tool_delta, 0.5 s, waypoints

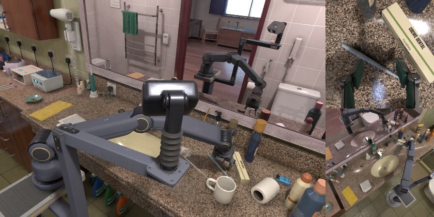R 307 632 677, 28 86 43, 84 0 -55, 58. Camera 1594, 3 49 87, 100 -6 0

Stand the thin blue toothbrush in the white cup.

R499500511499500500500
